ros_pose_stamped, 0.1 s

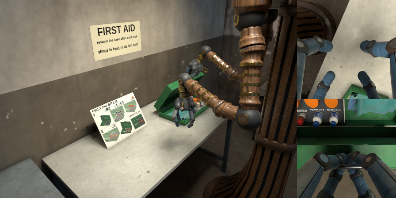R 618 -286 1128, 51 -6 -86, 68 63 36, 0, tips 0 -9 179, 9 1 179, 0 9 179, -10 -1 178. L 383 264 1019, 0 0 -100, 43 90 -1, 80, tips 0 50 179, 50 0 179, 0 -50 179, -50 0 179. Base. Camera -126 1296 1678, 56 -73 -40, -81 -59 -5
right_pose: {position: {x: 0.6177, y: -0.2861, z: 1.1285}, orientation: {x: 0.419, y: 0.868, z: 0.089, w: 0.250}}
right_gripper: {position: 0.0000}
right_thumb: {thumb_x: 0.0000, thumb_y: -0.0090, thumb_z: 0.1786}
right_index: {index_x: 0.0092, index_y: 0.0008, index_z: 0.1787}
right_middle: {middle_x: 0.0001, middle_y: 0.0085, middle_z: 0.1788}
right_ring: {ring_x: -0.0097, ring_y: -0.0008, ring_z: 0.1782}
left_pose: {position: {x: 0.3832, y: 0.2644, z: 1.0186}, orientation: {x: -0.221, y: -0.975, z: 0.003, w: 0.002}}
left_gripper: {position: 0.0799}
left_thumb: {thumb_x: 0.0000, thumb_y: 0.0498, thumb_z: 0.1790}
left_index: {index_x: 0.0497, index_y: -0.0002, index_z: 0.1786}
left_middle: {middle_x: 0.0000, middle_y: -0.0497, middle_z: 0.1788}
left_ring: {ring_x: -0.0497, ring_y: -0.0001, ring_z: 0.1789}
base: {forward: 0.0000, left: 0.0000, turn_left: 0.000}

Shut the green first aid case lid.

right_pose: {position: {x: 0.5968, y: -0.2831, z: 1.1185}, orientation: {x: 0.417, y: 0.864, z: 0.093, w: 0.265}}
right_thumb: {thumb_x: 0.0000, thumb_y: 0.0136, thumb_z: 0.1625}
right_index: {index_x: -0.0243, index_y: 0.0005, index_z: 0.1538}
right_middle: {middle_x: 0.0000, middle_y: -0.0251, middle_z: 0.1531}
right_ring: {ring_x: 0.0219, ring_y: 0.0004, ring_z: 0.1544}
left_pose: {position: {x: 0.3829, y: 0.2646, z: 1.0186}, orientation: {x: -0.221, y: -0.975, z: 0.003, w: 0.001}}
left_gripper: {position: 0.0804}
left_thumb: {thumb_x: 0.0000, thumb_y: 0.0501, thumb_z: 0.1790}
left_index: {index_x: 0.0501, index_y: -0.0002, index_z: 0.1785}
left_middle: {middle_x: 0.0000, middle_y: -0.0502, middle_z: 0.1784}
left_ring: {ring_x: -0.0502, ring_y: -0.0001, ring_z: 0.1784}
base: {forward: -0.0001, left: -0.0001, turn_left: 0.000}
